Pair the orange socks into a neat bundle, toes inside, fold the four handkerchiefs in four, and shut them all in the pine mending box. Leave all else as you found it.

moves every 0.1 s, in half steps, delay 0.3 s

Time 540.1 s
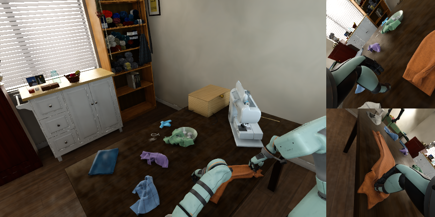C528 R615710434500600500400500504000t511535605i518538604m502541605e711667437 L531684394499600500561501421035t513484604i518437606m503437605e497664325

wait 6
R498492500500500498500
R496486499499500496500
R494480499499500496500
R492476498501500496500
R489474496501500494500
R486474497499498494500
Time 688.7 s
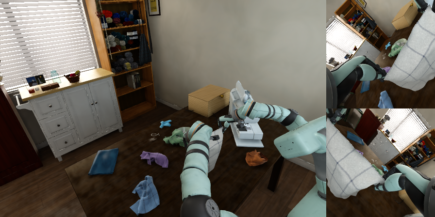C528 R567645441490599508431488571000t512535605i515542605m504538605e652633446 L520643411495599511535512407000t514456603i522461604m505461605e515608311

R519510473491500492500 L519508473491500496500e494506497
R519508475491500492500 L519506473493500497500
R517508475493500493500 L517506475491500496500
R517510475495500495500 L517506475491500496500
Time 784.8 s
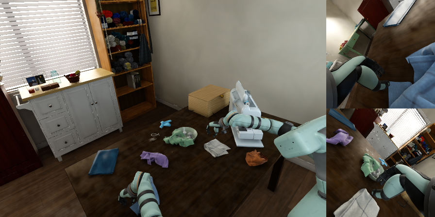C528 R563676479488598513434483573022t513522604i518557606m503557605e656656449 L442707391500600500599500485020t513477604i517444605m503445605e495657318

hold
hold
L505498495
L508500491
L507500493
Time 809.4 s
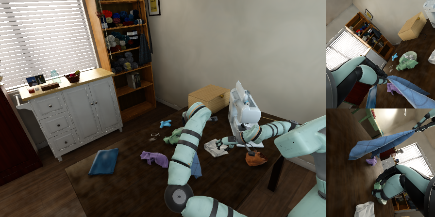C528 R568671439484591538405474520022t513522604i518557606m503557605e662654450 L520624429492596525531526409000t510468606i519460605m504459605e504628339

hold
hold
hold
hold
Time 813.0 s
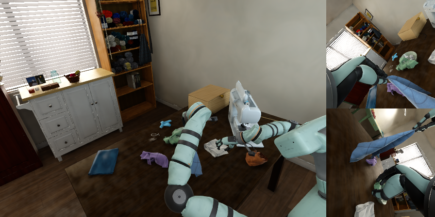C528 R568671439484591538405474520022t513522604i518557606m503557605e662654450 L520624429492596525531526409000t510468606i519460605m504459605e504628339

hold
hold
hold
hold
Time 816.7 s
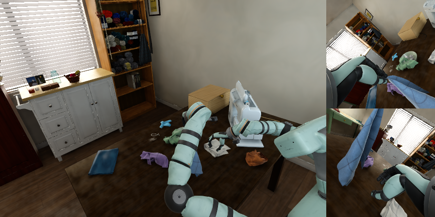C528 R556668439470595492427483566028t513519604i518560606m503559605e654655449 L520624429492596525531526409000t510468606i519460605m504459605e504628339

R472494497482518521500
R473496495482518521500
R473498495482518519500
R473496495484516519500
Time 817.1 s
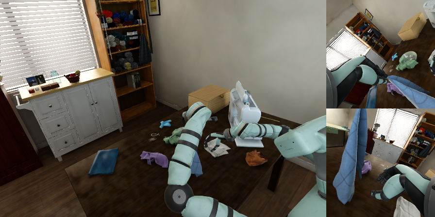C528 R549668439453587483441483579028t513519604i518560606m503560605e651660448 L520624429492596525531526409000t510468606i519460605m504459605e504628339

R474496495484516517500
R474498495485516515500
R476496495487514516500
R480496496489512514500
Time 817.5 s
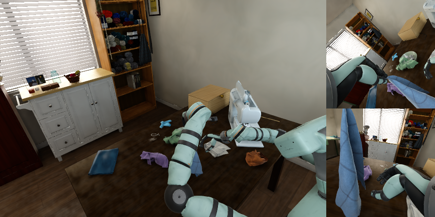C528 R542667438439576479454487588028t513519604i518560606m503560605e647665446 L520624429492596525531526409000t510468606i519460605m504459605e504628339

R489498496494506509500
hold
R502496498
hold
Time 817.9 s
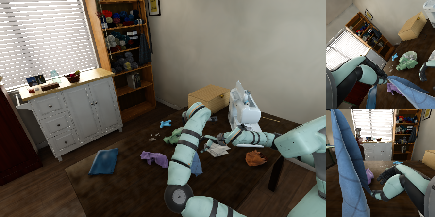C528 R537667437429567479464492593028t513519604i518560606m503560605e643669444 L520624429492596525531526409000t510468606i519460605m504459605e504628339

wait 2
R496504497
R489510496
R485514495
R483516495
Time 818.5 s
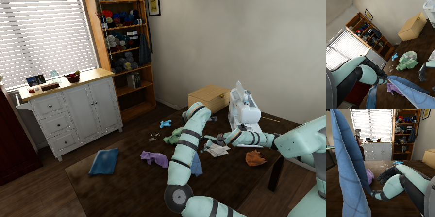C528 R536667437428567479464491593028t513519604i518560606m503560605e642670444 L520624429492596525531526409000t510468606i519460605m504459605e504628339

R481518494
R481518494
R481518494
R483516495
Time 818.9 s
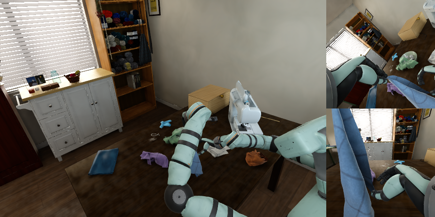C528 R532672436429567478464492593028t513519604i518560606m503560605e640671442 L520624429492596525531526409000t510468606i519460605m504459605e504628339

R485514495
R487512493
R494506497
hold
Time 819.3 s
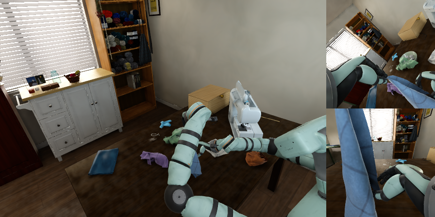C528 R527676436429567478464492593028t513519604i518560606m503560605e636674440 L520624429492596525531526409000t510468606i519460605m504459605e504628339

hold
hold
hold
hold
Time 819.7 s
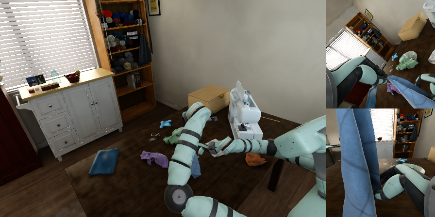C528 R526678435429567479464491593028t513519604i518560606m503560605e635675439 L520624429492596525531526409000t510468606i519460605m504459605e504628339

hold
hold
hold
R500494498t500503500i500496500m500498500
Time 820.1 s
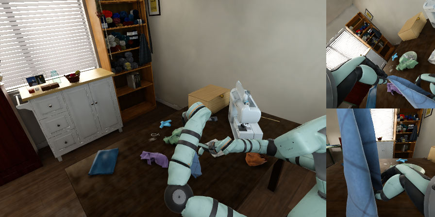C528 R526678435429567479464491593028t513519604i518560606m503560605e635675439 L520624429492596525531526409000t510468606i519460605m504459605e504628339

R499492496t500505500i500494500m500495500
R499492496t500505500i500494500
R498492498t500504500m500495500
Ri500497499m500499500
Rt500506498i500494498m500498499
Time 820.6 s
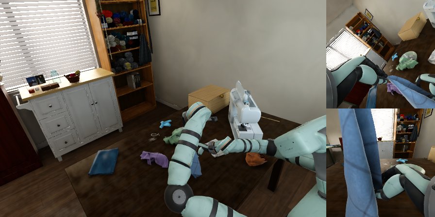C528 R525677435429567479464491593021t513522604i518556606m503557605e634674438 L520624429492596525531526409000t510468606i519460605m504459605e504628339

Rt500499500i500499500m500499500
Rt500503500i500498500
Rt501505499i500497499m500498500
Rt501509498i499494498m500497499
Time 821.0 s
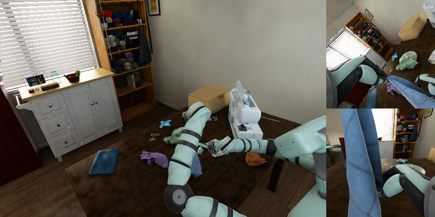C528 R525677435429567479464491593012t513527604i518550604m503553605e634674438 L520624429492596525531526409000t510468606i519460605m504459605e504628339

R502496498t500498501i500503501m500500501
Rt500502501i500497500m500496500
Rt500502501m500496499
Ri500497500m500495499
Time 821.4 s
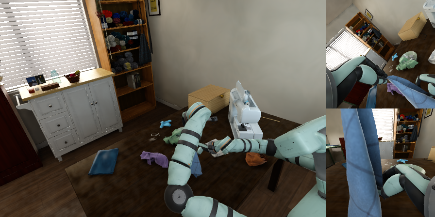C528 R525677435429567479464491593004t514532603i517547604m503551604e634674438 L520624429492596525531526409000t510468606i519460605m504459605e504628339

Rt500505499i500496499m500495498
Ri500496499m500496499
Rm500496499
Rm500497499
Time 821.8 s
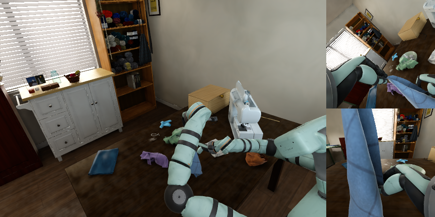C528 R525677435429567479464491593001t514533604i518546604m503547604e634674438 L520624429492596525531526409000t510468606i519460605m504459605e504628339

hold
hold
hold
hold
hold
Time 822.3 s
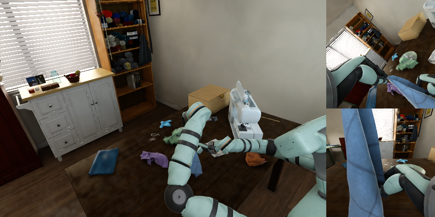C528 R525677435429567479464491593000t513533604i518544604m503542603e634674438 L520624429492596525531526409000t510468606i519460605m504459605e504628339

hold
hold
hold
hold
R517492507503498496500e510488510 L502500498
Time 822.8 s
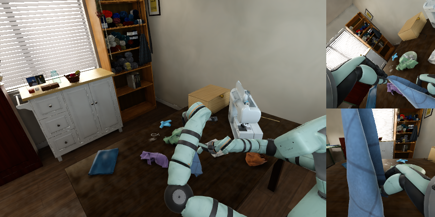C528 R525677435429567479464491593000t513533604i518544604m503542603e634674438 L520624429492596525531526409000t510468606i519460605m504459605e504628339

R532490514508496491500 L500502498
R537488517508494489500 L500504498
R537486519509494487500 L501506496
R539484520511494488500 L501506496
R541482520511492486500 L498506498498500502500
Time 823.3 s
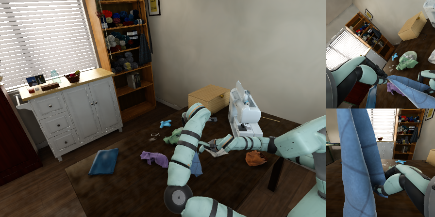C528 R529676437432570480462490592000t513533604i518544604m503542603e636672440 L520625429492596525531526409000t510468606i519460605m504459605e504629339

R541478522511492486500 L498508498
R539476522511492486500 L501510496500498500500
R539474522513492484500 L501510496
R541470522515492485500 L499510496
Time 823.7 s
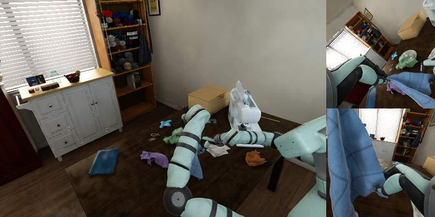C528 R538673442440578482456487589000t513533604i518544604m503542603e643668444 L519628428492597524531526408000t510468606i519460605m504459605e503630338

R541466522515492485500 L499512496
R539464522515494485500 L499512496500498500500
R533460519515494485500 L499512496
R530458516515492485500 L499512496
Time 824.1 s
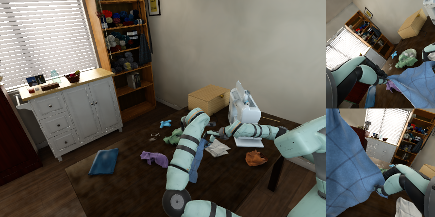C528 R547668447451586487449483584000t513533604i518544604m503542603e648661447 L518631428492597524531526409000t510468606i519460605m504459605e502631337

R524458511515492487500 L499512496
R519460508517494487500 L498512498500498500500
R515460507517496487500 L498512498
R515460505515496487500 L499510496
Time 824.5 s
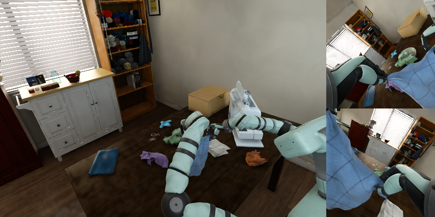C528 R554660452461592495442480579000t513533604i518544604m503542603e652653449 L517634427492597524532526409000t510468606i519460605m504459605e501633336

R514460503515496487500 L499508496
R510460502514496489500 L499508496500498502500
R508462502514496491500 L499510496
R506464499514498491500 L501508496
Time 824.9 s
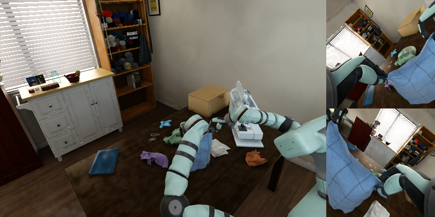C528 R557652453471596505437477574000t513533604i518544604m503542603e652646448 L517637427491597524533526409000t510468606i519460605m504459605e501635334

R504466499512498490500 L500506498
R502468498510498492500 L500506498
R503480496507498495500
hold
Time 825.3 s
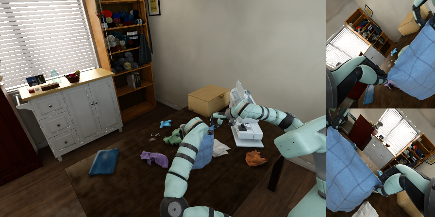C528 R559644454479597515433475570000t513533604i518544604m503542603e651639447 L516640426490597524534526409000t510468606i519460605m504459605e500636333

L502496498
hold
R502496498
hold
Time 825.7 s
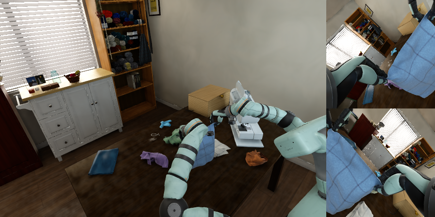C528 R559641454482597519432474568000t513533604i518544604m503542603e649636446 L516641426491597524534526409000t510468606i519460605m504459605e500636333

hold
hold
hold
hold
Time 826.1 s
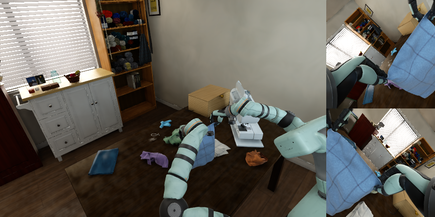C528 R559641454482597519432474568000t513533604i518544604m503542603e649636446 L516641426491597524534526409000t510468606i519460605m504459605e500636333

R491500506 L491500506
R480502517 L479504514
R476508518 L472508517
R474512517 L472510517
R477514514 L477512516
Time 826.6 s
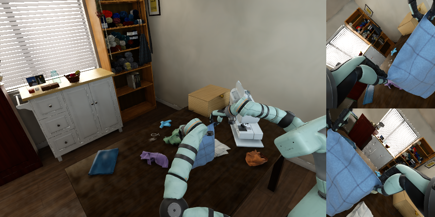C528 R558641455482597518432474568000t513533604i518544604m503542603e648636446 L515641427491597524534526409000t510468606i519460605m504459605e500637333

R479516512 L479516512
R482524511498500500500 L480522510498498500500
R482530511496500497500 L480528508496498497500
R486534508496500497500 L485534505494500497500
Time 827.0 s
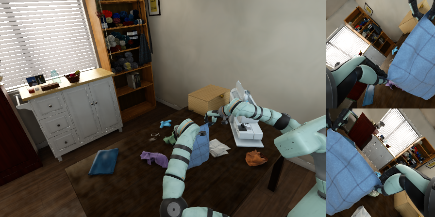C528 R552644459482597518432475568000t513533604i518544604m503542603e644638445 L508644431491597524534526409000t510468606i519460605m504459605e500639335

R494536499496500497500 L492534500494500499500
R507536487496500497500 L506532489496500499500
R515532474496500497500 L517528475496500499500
R523528466497500495500 L521526465496500499500
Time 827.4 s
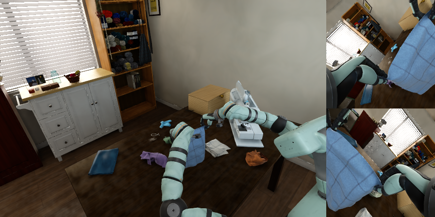C528 R548652462484597516431477569000t513533604i518544604m503542603e640642444 L504651433492597521535522409000t510468606i519460605m504459605e500643336

R526528462497500495500 L526526462494500497500
R527528465496500497500 L526526462
R525528466496500497500 L525526466496500499500
R525528466496500497500 L523528466496500499500
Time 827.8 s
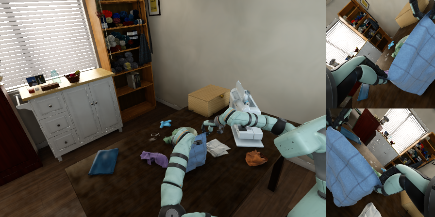C528 R550660457487598513431481570000t513533604i518544604m503542603e642646445 L506659429493598518535519408000t510468606i519460605m504459605e498645331

R525528466496500497500 L523526466496500499500
R525526468497500495500 L523524468494500497500
R525526468 L523524468
R523526468496500497500 L523524468496500499500
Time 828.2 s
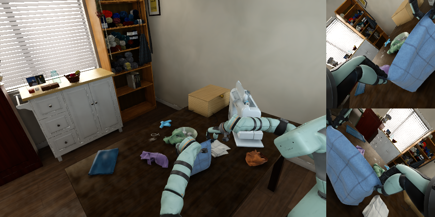C528 R555667449488599511430484570000t513533604i518544604m503542603e646648447 L511666421494599515535517408000t510468606i519460605m504459605e497646325

R522524470 L522524470
R522524472496500497500 L522522470496500497500
R522524472 L522520472496500497500
R520522471498500498500 L519520473496502499500
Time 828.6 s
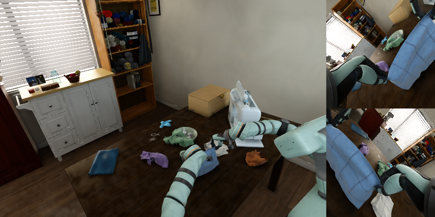C528 R560673442490599510430486570000t513533604i518544604m503542603e649650448 L516672413495599513535514407000t510468606i519460605m504459605e496647319

R519520473498500498500 L519520473
R519520475496500497500 L519520475496500499500
R519518477 L517516477
R516516479498500498500 L516514479
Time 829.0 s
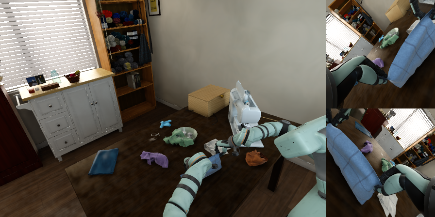C528 R564679436492599508430488570000t513533604i518544604m503542603e651652448 L520678407496599511535511407000t510468606i519460605m504459605e495647315

R514514480 L514514480498500498500
R509506487 L509508487
R505500495
hold
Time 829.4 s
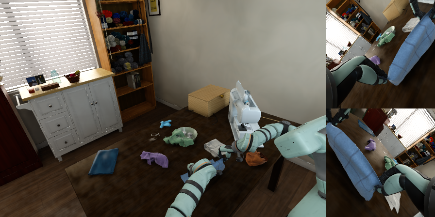C528 R568684431493600507430490571000t513533604i518544604m503542603e651653448 L523682402496600509535510407000t510468606i519460605m504459605e495647311

R502496500498500500500
hold
R502496498
R502498498 L502496500
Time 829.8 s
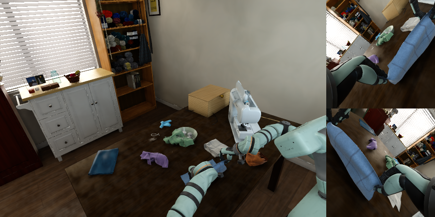C528 R569686429494600506430491571000t513533604i518544604m503542603e652654448 L524684400497600509535509407000t510468606i519460605m504459605e495647310

R501500504498500498500 L500500508498500500500
R500502510496502497500 L497504518496500499500
R499506514496502497500 L493506523496500499500
R499508516497502495500 L493506523496500499500
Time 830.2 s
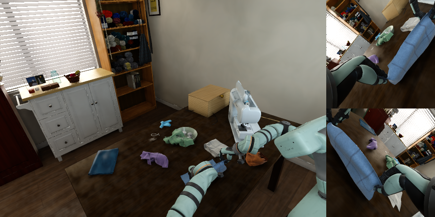C528 R568686429494600505430492571000t513533604i518544604m503542603e652654448 L524684401497600508535509407000t510468606i519460605m504459605e495647310

R497506516495502495500 L493506525496500499500
R497506518495504495500 L493506527
R496508522495504495500 L493508527498500500500
R496510522494502497500 L492510529498498500500
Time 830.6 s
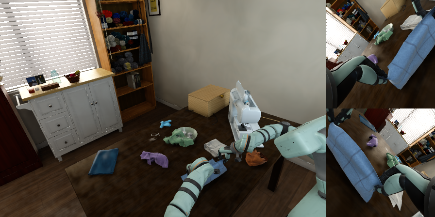C528 R568688433498600502431497572000t513533604i518544604m503542603e652655449 L522686406498600505535505407000t510468606i519460605m504459605e495650315

R495510524496502497500 L492510531498498500500
R493508527497502495500 L492510533498500500500
R493510527497502495500 L490512533498500500500
R491512525496504497500 L490512531498498500500
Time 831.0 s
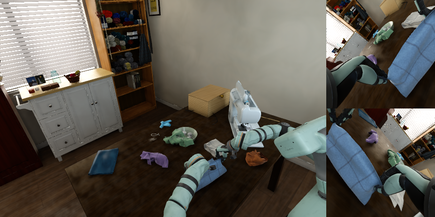C528 R567690438501600498432502574000t513534604i518544604m503542603e651656448 L520689412499600502536502407000t510468606i519460605m504459605e496653322

R492512523496504497500 L490514529
R493512523496502497500 L491514527500498500500
R494514521494502497500 L493516525
R494516519494502497500 L495518524
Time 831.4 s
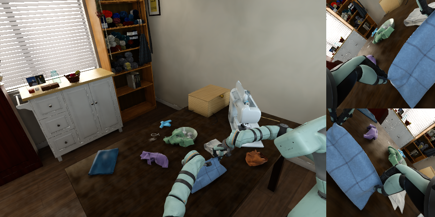C528 R564694444505600495434507575000t513534604i518544604m503542603e650658448 L517692420500600500537500407000t510468606i519460605m504459605e497656328

R497518516496502497500 L494520521
R497518514496502497500 L494520519
R497516514496502497500 L497520516500498500500
R497516514496502497500 L497520514
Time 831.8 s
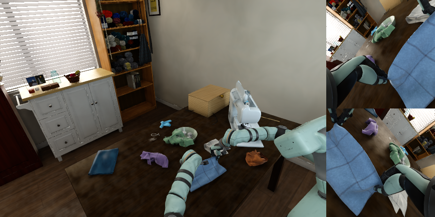C528 R563698448508599490436512576000t513534604i518544604m503542603e649660447 L516697426500600500537500407000t510468606i519460605m504459605e498659333

R496516509496502497500 L497518514
R497514507498502498500 L498516510
L499508504502498502500
hold
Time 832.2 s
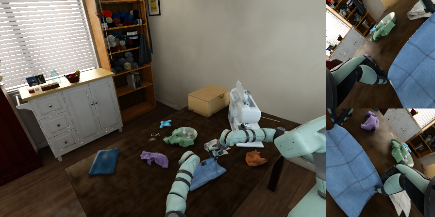C528 R562702452510599487437516576000t513534604i518544604m503542603e647662447 L514702430501600499538499408000t510468606i519460605m504459605e500663337

hold
R502498498
hold
R502500500498502498500 L502500498
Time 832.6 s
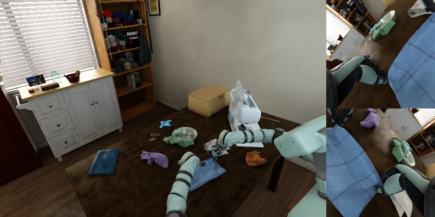C528 R561704452511599487438517576000t513534604i518544604m503542603e646663446 L514704431500600500539500408000t510468606i519460605m504459605e501664338

R502502502496502497500 L503502496500496500500
R499504504496502497500 L505504495500494500500
R499504504498504498500 L505506495500494500500
R502504502498504498500 L505506495500494500500
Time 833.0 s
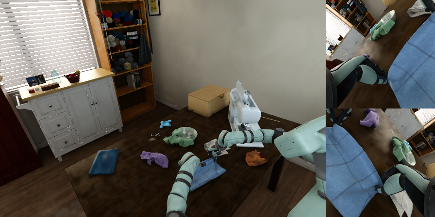C528 R561705453512598486439519577000t513534604i518544604m503542603e646663446 L514705431500600500539500408000t510468606i519460605m504459605e501664338

R501504504496504497500 L505506493500494500500
R501506504494504497500 L505506493500494500500
R502506502 L505506493500494500500
R502504502496502497500 L508506491500494500500
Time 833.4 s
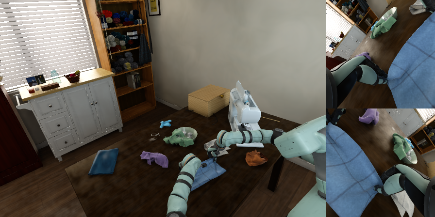C528 R561706454513598483441522578000t513534604i518544604m503542603e645664446 L515707430500600500544500410000t510468606i519460605m504459605e501665338

R502504502496504497500 L508506491500496500500
R502502500496504497500 L505504493500496500500
R502502500 L505502493500496500500
hold
